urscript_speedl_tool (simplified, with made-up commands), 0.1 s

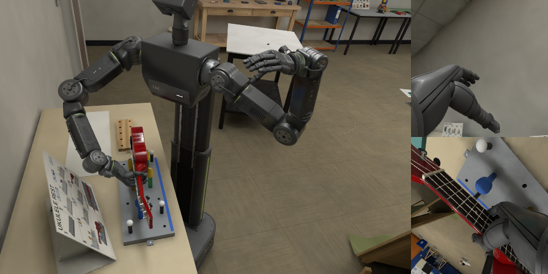R -166 823 845, 96 -4 27, 6 100 -5, 1, tips 13 32 102, 19 51 104, 3 42 104, -10 45 100, -23 57 91. L 147 299 724, -82 53 -19, 35 75 57, 81, tips 13 10 103, 18 -89 104, 3 -90 105, -11 -90 102, -24 -88 86. Base. Camera 1844, 5 58 81, 100 -9 0

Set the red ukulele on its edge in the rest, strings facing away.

right: speedl(in_tool([-0.010, 0.023, 0.000, 0.03, -0.01, -0.03]), a=5)
right: rq_move(255)
right: set_thumb([0.000, 0.000, 0.000])
right: set_index([0.000, 0.000, 0.000])
right: set_middle([0.000, 0.000, 0.000])
right: set_ring([0.000, 0.000, 0.000])
right: set_little([0.000, 0.000, 0.000])
left: speedl(in_tool([0.000, 0.000, 0.000, 0.00, 0.00, 0.00]), a=5)
left: rq_move(0)
left: set_thumb([0.000, 0.000, 0.000])
left: set_index([0.000, 0.000, 0.000])
left: set_middle([0.000, 0.000, 0.000])
left: set_ring([0.000, 0.000, 0.000])
left: set_little([0.000, 0.000, 0.000])
set_base([0.000, 0.000, 0.00])
